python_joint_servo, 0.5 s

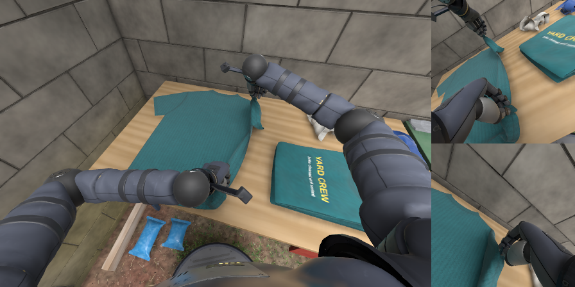R joints 70 35 -66 82 -150 89 -110, 684 -271 958, 6 -10 -99, 84 -53 11, 0, tips 15 49 120, 17 56 125, 4 53 125, -12 49 122, -28 51 110. L joints 57 17 -87 130 25 -88 81, 336 -78 886, -7 -15 -99, -90 44 0, 1, tips 15 -36 125, 22 -52 126, 4 -53 126, -12 -47 122, -28 -49 109. Torso joints 684. Base. Head -10 52. Camera 124 -13 1389, 61 -11 -79, -17 -99 0
right.servo_j([1.219, 0.615, -1.147, 1.439, -2.619, 1.552, -1.912])
right.gripper.move(0.000)
right.move_thumb(0.015, 0.049, 0.120)
right.move_index(0.017, 0.056, 0.125)
right.move_middle(0.004, 0.053, 0.125)
right.move_ring(-0.012, 0.049, 0.122)
right.move_little(-0.028, 0.051, 0.110)
left.servo_j([0.997, 0.305, -1.523, 2.267, 0.443, -1.543, 1.413])
left.gripper.move(0.001)
left.move_thumb(0.015, -0.036, 0.125)
left.move_index(0.022, -0.052, 0.126)
left.move_middle(0.004, -0.053, 0.126)
left.move_ring(-0.012, -0.047, 0.122)
left.move_little(-0.028, -0.049, 0.109)
torso.move(0.684)
base.move(0.000, 0.000, 0.000)
head.move(-0.173, 0.908)

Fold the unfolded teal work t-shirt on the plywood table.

right.servo_j([1.315, 0.472, -1.314, 1.319, -2.633, 1.440, -1.965])
right.move_thumb(0.019, 0.067, 0.110)
right.move_index(0.020, 0.039, 0.118)
right.move_middle(0.004, 0.046, 0.121)
right.move_ring(-0.012, 0.050, 0.122)
right.move_little(-0.028, 0.052, 0.110)
left.servo_j([0.962, 0.503, -1.458, 2.307, 0.501, -1.333, 1.365])
left.gripper.move(0.000)
left.move_thumb(0.020, -0.072, 0.107)
left.move_index(0.019, -0.033, 0.117)
left.move_middle(0.005, -0.042, 0.120)
left.move_ring(-0.012, -0.048, 0.122)
